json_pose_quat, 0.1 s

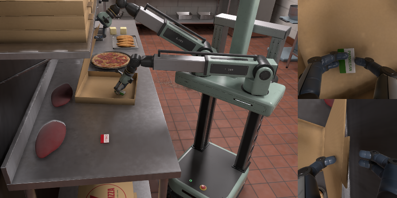R 487 -667 355, 68 -35 -64, 47 -47 75, 50, tips 0 -34 131, 12 33 132, -12 33 132. L 432 -509 22, 12 -41 -90, -98 -17 -6, 23, tips 0 24 130, 12 -6 130, -12 -26 131. Camera 1465 472 845, -69 -50 -52, -61 79 4
{"right": {"position": [0.487, -0.667, 0.355], "rotation": [0.338, 0.818, 0.391, 0.254], "gripper": 0.050, "thumb": [0.000, -0.034, 0.131], "index": [0.012, 0.033, 0.132], "middle": [-0.012, 0.033, 0.132]}, "left": {"position": [0.432, -0.509, 0.022], "rotation": [0.120, 0.742, -0.633, 0.185], "gripper": 0.023, "thumb": [0.000, 0.024, 0.130], "index": [0.012, -0.006, 0.130], "middle": [-0.012, -0.026, 0.131]}}

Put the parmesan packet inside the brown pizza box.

{"right": {"index": [0.012, 0.033, 0.131], "middle": [-0.012, 0.033, 0.131]}, "left": {"position": [0.432, -0.508, 0.023], "rotation": [0.115, 0.744, -0.631, 0.185], "gripper": 0.025, "thumb": [0.000, 0.026, 0.130], "index": [0.012, -0.008, 0.130], "middle": [-0.012, -0.028, 0.131]}}
